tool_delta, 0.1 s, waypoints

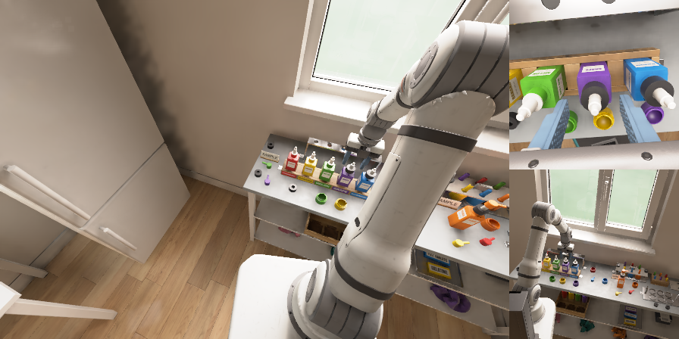R 380 594 497, 0 100 0, 93 0 -37, 54. Base. Camera 750, 0 79 62, 100 0 0

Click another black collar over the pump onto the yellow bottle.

R474467476500501500500 B500500500
